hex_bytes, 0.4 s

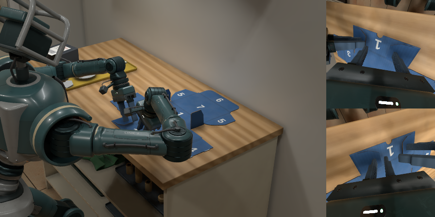R -78 934 1473, -26 89 38, -50 -46 73, 21. L -127 924 1543, 26 88 -39, -50 47 73, 69. Base. Camera 964, 0 50 87, 100 0 0

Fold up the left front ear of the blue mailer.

7FC81662BABD7E47F7BF98008008008008008005D1800800800
